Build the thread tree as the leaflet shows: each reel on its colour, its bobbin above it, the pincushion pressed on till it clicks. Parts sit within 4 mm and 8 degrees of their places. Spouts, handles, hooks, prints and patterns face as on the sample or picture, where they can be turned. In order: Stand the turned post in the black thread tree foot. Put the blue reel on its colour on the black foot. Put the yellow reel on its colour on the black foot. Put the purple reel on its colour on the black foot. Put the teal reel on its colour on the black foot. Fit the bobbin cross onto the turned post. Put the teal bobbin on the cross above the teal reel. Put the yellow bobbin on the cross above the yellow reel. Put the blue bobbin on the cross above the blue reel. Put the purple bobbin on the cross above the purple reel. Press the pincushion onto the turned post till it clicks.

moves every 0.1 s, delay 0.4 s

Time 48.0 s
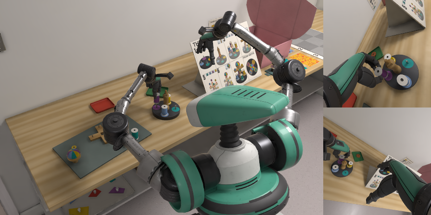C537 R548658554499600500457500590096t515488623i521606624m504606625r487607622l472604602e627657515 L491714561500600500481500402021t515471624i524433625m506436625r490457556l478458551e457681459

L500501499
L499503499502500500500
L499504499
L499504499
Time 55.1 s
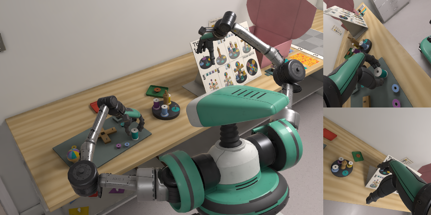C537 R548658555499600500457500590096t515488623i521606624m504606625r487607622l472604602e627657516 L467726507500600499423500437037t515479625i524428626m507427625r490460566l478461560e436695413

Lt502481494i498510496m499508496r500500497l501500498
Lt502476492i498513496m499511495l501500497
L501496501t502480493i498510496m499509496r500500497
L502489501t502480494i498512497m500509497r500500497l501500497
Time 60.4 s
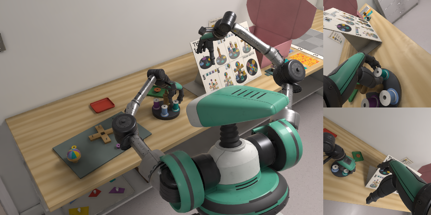C537 R548658554499600500457500590096t515488623i521606624m504606625r487607622l472604602e627658516 L515723557501600500423501437026t514475625i524434626m506435625r490457556l478458551e464689467

Lr500503505l501501503
L500498499r500502506l501501506
L501493499
L500486499r500499503l500501504
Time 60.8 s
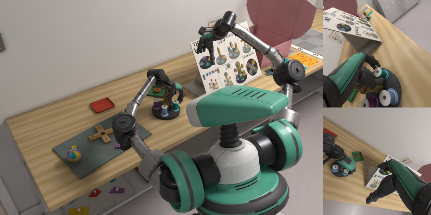C537 R548658555499600500457500590096t515488623i521606624m504606625r487607622l472604602e627658516 L515723557501600500423501437034t514478625i524429626m506430625r490458557l478459552e464689467

L498479499500499500500r500500502l500500502e501488498
L495474497500498500500e500486498
L488467494500495500500e495483492
L480463489500493500500
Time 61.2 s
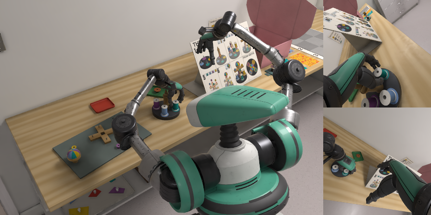C537 R548658555499600500457500590096t515488623i521606624m504606625r487607622l472604602e627658516 L515722557501600500423501437035t515478625i524428626m506428625r490460564l479461558e464689467

L470466484500492500500
L462473480500492500500t500502500i500498500m500498500
L457482478500492500500t500508500i500493500m500492500e476493473
L455489477500492500500t500513500i500488500m500487500
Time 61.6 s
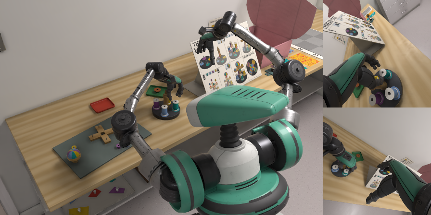C537 R548658555499600500457500590096t515488623i521606624m504606625r487607622l472604602e627658516 L513711556502600500425502434035t515478625i524428626m506428625r490460566l478461560e464683466

L454494477499492501500t500514500i500487500m500486500
L453499477499492501500
L454502477499492500500i500496499e480505468
L454505476500492500500e482504469
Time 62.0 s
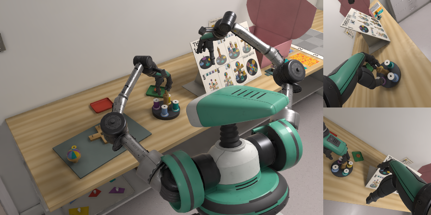C537 R548658555499600500457500590096t515488623i521606624m504606625r487607622l472604602e627658516 L497700548502600501434502425040t515480625i524425626m506425625r490460566l478461560e455679456

L454507476500492500500e484506469
L455509477500492500500i500499500
L456515477499492500500
L456516478499492501500
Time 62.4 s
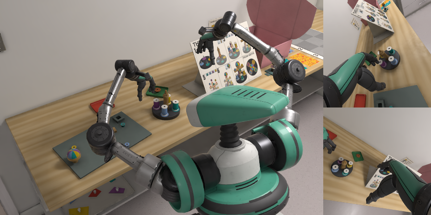C537 R548658555499600500457500590096t515488623i521606624m504606625r487607622l472604602e627658516 L477699538501600501443501418067t515494625i524413626m506412625r490460566l478461560e446680443

L457518478499492501500
L458521479500492501500e494508472
L460525480500492500500
L464529481500492500500
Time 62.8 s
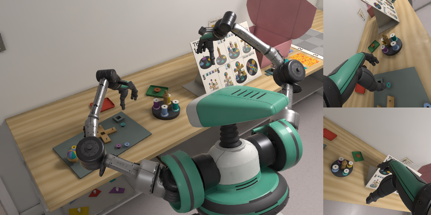C537 R548658554499600500457500590096t515488623i521606624m504606625r487607622l472604602e627658516 L458703528501600501454502411068t515495625i524412625m506412625r490460566l478461560e439684429

L471533485499493500500
L479531490500494501500
L488525494500495501500
L495516496
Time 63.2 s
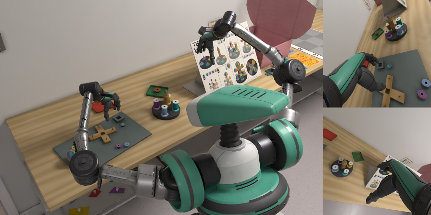C537 R548658554499600500457500590096t515488623i521606624m504606625r487607622l472604602e628657515 L440712519500600501465501406068t515495625i524412625m506412625r490460566l478461560e436688417

L499508498500499500500
L500502500
hold
hold
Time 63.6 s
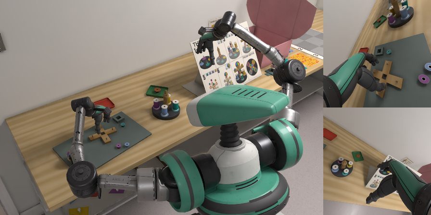C537 R548658555499600500457500590096t515488623i521606624m504606625r487607622l472604602e628657515 L430726514500600500474500404068t515495625i524412625m506412625r490460566l478461560e436693410

hold
L500502500
L500504500
L500506499
L500505499
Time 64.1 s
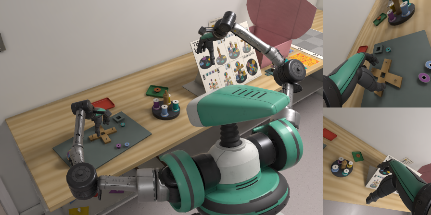C537 R548658555499600500457500590096t515488623i521606624m504606625r487607622l472604602e628657515 L429728513500600500475500403068t515495625i524412625m506412625r490460566l478461560e436693409

L500505499
L501505500
L501506500
L500505500
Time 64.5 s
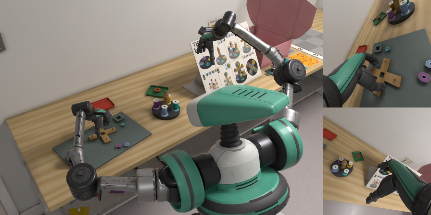C537 R548658555499600500457500590096t515488623i521606624m504606625r487607622l472604602e628657515 L429730513500600500475500403068t515495625i524412625m506412625r490460566l478461560e436694409

L500505499
L500505499
hold
hold
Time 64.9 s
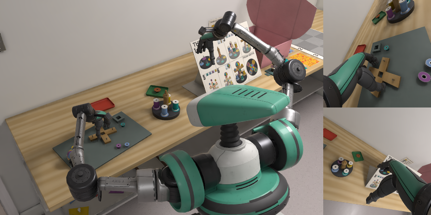C537 R548658555499600500457500590096t515488623i521606624m504606625r487607622l472604602e628657515 L430732513500600500475500403068t515495625i524412625m506412625r490460566l478461560e436695409

L500500500
L500501500499499500500
hold
L500501499m501500500
R500500500
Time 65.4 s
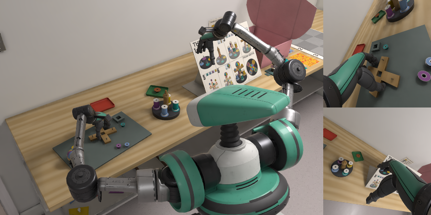C537 R548658554499600500457500590096t515488623i521606624m504606625r487607622l472604602e628657515 L430734513500600501475500403068t515495625i524412625m506412625r490460566l478461560e436695408

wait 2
Lt500495500i500506500m500506500
Lt500490500i500511500m500511500
Lt500492500i499504500m500504500r500500499l501500499
Lt501480497i499509499m499510498r500500497l501500497
Lt502468493i499515498m499515497
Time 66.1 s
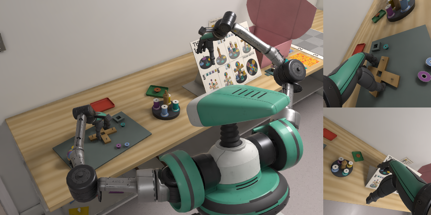C537 R548658555499600500457500590096t515488623i521606624m504606625r487607622l472604602e628657515 L429734513500600500475500403068t515495625i524412625m507411625r490460566l478461560e436695408

L500501500t503467492i499518497m499517496r500500497l501500497
L500497500i499520497m499519496r500500497l501500498
L501489501500501500500t502473494i499518498m499516497l500500498
L504476503500503500500t501477496i500512499m499512498r500500497l500500498
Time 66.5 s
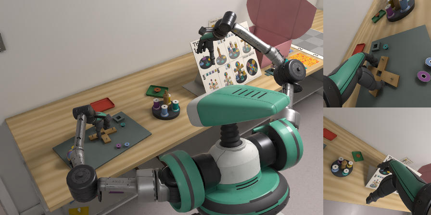C537 R548658554499600500457500590096t515488623i521606624m504606625r487607622l472604602e628657515 L430734513500600500475500403053t515486624i523419625m506418625r490460565l479461558e436695408

L508465505500506500500t500485498i501507499m499507499l500500498e500489512
L516460510500508500500t499494500i501503500m500503500r500499497l500499498e501486518
L524459515500509500500t499496500i501502500m500502500l500499498
L531461519500510500500l500499499
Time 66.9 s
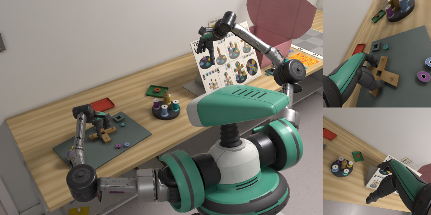C537 R548658555499600500457500590096t515488623i521606624m504606625r487607622l472604602e628657515 L430732513500600500475500403049t515485624i523421625m507421625r490460561l479461555e436695409

L536468521500510500500t501491499i500504500m499504499r499498500l500499500
L539473524500510500500t501486498i500506499m499507498
L541478526500510500500t501483497i500508499m499508498r500499499l500499499e511485534
L542481527500510500500r500499498
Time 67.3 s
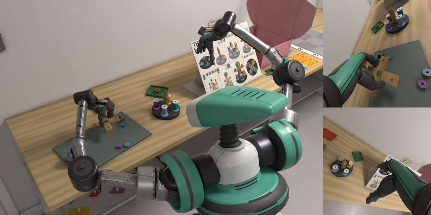C537 R548658555499600500457500590096t515488623i521606624m504606625r487607622l472604602e627658516 L436716518500600500465500406052t514487625i523421626m507420626r490459558l479460553e436690416

L543482526501510500500
L544488526500510500500t501485498i500507499
L544490528500510500500
L545491528501510500500e523489536
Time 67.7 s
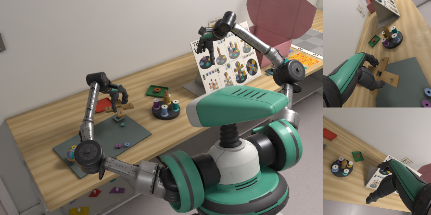C537 R548658555499600500457500590096t515488623i521606624m504606625r487607622l472604602e628657515 L452705528500600499451499413051t515486624i523421625m507420625r490458558l478459552e439685430

L545493527501510500500t501487499m499507499e525491533
L545495527500510499500i500506500e529495533
L545498528500510499500m499506499e534495535
L543502526501509500500e533497530
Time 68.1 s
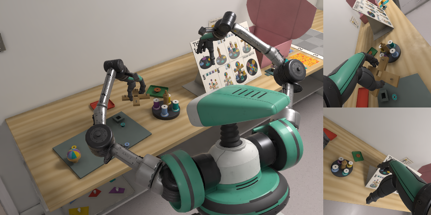C537 R548658555499600500457500590096t515488623i521606624m504606625r487607622l472604602e628657515 L471699540500600499438499421050t515486624i523421625m507420625r490457556l478458551e447681446

L538506523501508500500e532500526
L529510517501507500500e525503520
L518511511501505500500
L508509505
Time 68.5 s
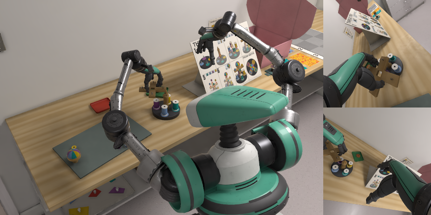C537 R548658555499600500457500590096t515488623i521606624m504606625r487607622l472604602e627658516 L490697552501600499427500432051t515486625i523421626m507420625r490457556l478458551e460677461

L502503502500501500500
hold
L500499499
hold
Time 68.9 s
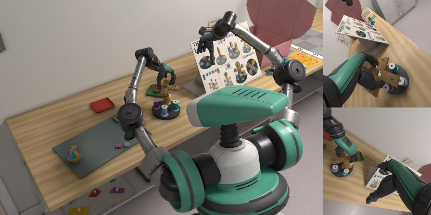C537 R548658555499600500457500590096t515488623i521606624m504606625r487607622l472604602e627658516 L503701560500600500420500440051t515486625i523421626m507420625r490457556l478458551e471678470

hold
hold
hold
L500501499501500500500
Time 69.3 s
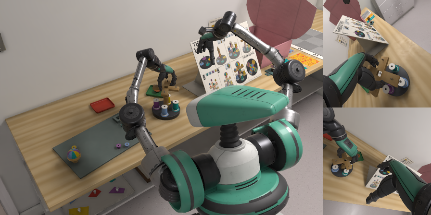C537 R548658555499600500457500590096t515488623i521606624m504606625r487607622l472604602e627658516 L504701560500600500420500440051t515486625i523421626m507420625r490457556l478458551e472679470

L500503498
L500505498501500499500
L500505499
L500505499
L500504500
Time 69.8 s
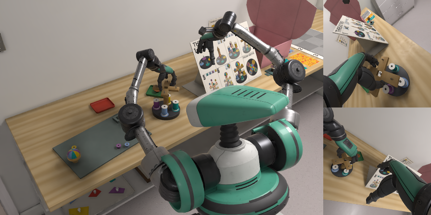C537 R548658555499600500457500590096t515488623i521606624m504606625r487607622l472604602e627658516 L504702560500600501420500440051t515486625i523421626m507420625r490457556l478458551e471679470

L500505500
L500505499
L500505499
L501505500
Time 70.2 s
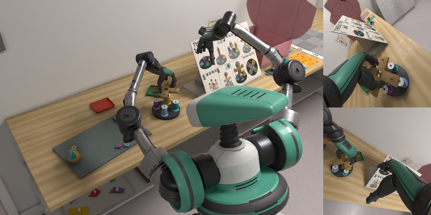C537 R548658555499600500457500590096t515488623i521606624m504606625r487607622l472604602e627658516 L504704560501600501420502440051t515486625i523421626m507420625r490457556l478458551e469680469

L500505500
L500504500
L500504499
L500504499
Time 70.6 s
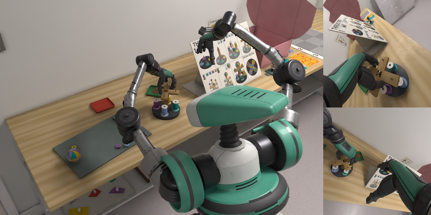C537 R548658555499600500457500590096t515488623i521606624m504606625r487607622l472604602e627658516 L504707560501600501420502440051t515486625i523421626m507420625r490457556l478458551e468682469

L500504499
L500504500
L500503500
hold
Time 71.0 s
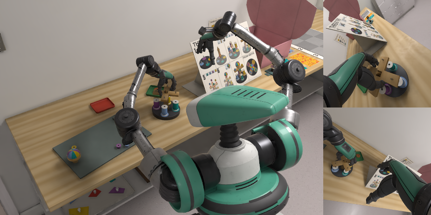C537 R548658555499600500457500590096t515488623i521606624m504606625r487607622l472604602e627658516 L504709560501600501420502440051t514486625i523421626m507420625r490457556l478458551e467683469

hold
Lt500494499i501503499m499503499
Lt501500500i500501500m500501500
Lt500501500i500499500m500499500
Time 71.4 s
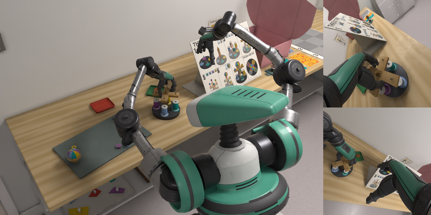C537 R548658555499600500457500590096t515488623i521606624m504606625r487607622l472604602e627658516 L504710560501600501420501440051t515486625i523421626m507420625r490457556l478458551e467684468

Lt500501500i500498500m500498500
Lt500502500i500498500m500498500
Lt500503500i500497500m500497500
Lt500505500i500495500m500495500r500501502l501502502
Lt500503500m500497500r500502506l501502503
Lr500501505l500502506
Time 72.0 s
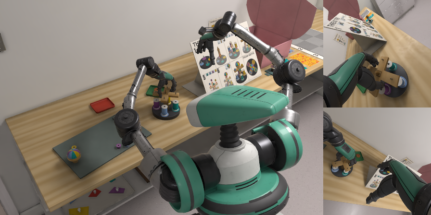C537 R548658555499600500457500590096t515488623i521606624m504606625r487607622l472604602e627658516 L504711560501600501420501440055t514488624i523419626m507418625r490457556l478458551e467684469

Li501500500l500501505
L500496499r500500502
L500489499r500500502l501500502
L498482498r500500502l501500502
L493478495r500500502
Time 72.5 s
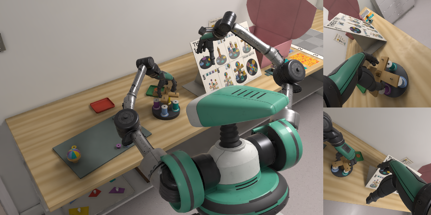C537 R548658555499600500457500590096t515488623i521606624m504606625r487607622l472604602e627658516 L504711560501600501420501440063t514492624i523414626m507414625r490459561l479461555e467684468

L482480489500499501500t501495500i500505500m499506500r500501503l500500501e491489490
L468486480t501489500i500510500m499511500r500501502e478493480
L458494475500499500500t500488500i500511500m500512500
L455503473t500489500i500512500m500511500
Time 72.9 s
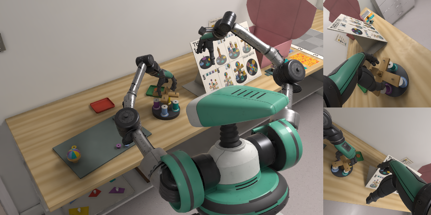C537 R548658555499600500457500590096t515488623i521606624m504606625r487607622l472604602e627658516 L503707560501600501420501440063t514492624i524414626m507414625r490459564l479461559e468682469

L455510472499499500500t500496500i500506500m500505500
L456513473t500497500i500504500m500504500e474509472
L457517474t500501500m500501500e477509471
L458520474t500494499i499504499m500504499r500500499l500500499
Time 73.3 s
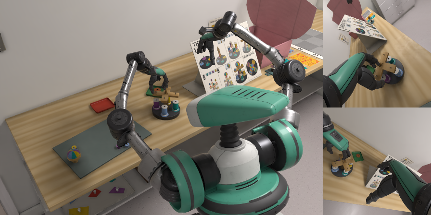C537 R548658555499600500457500590096t515488623i521606624m504606625r487607622l472604602e627658516 L491701552500600502421501439045t515483625i524423626m506424625r490460566l479461560e460680462

L460524475499499501500t500498500i500501500m500501500r500501500l501500500
L462528476t500495499i500502499m500502499r500500499
L467531480t500501500i500499500m500499500r500500501
L474533484500499500500t500501500
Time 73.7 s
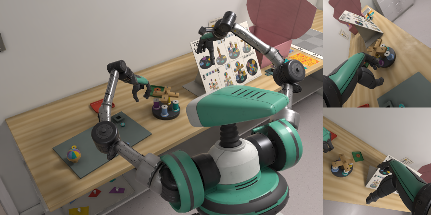C537 R548658555499600500457500590096t515488623i521606624m504606625r487607622l472604602e627658516 L472706541500600501421501438033t515478625i524430626m506430625r490460566l479461560e448684449

L483530490e494509485
L491522495
L497512497i500499500
L499506499
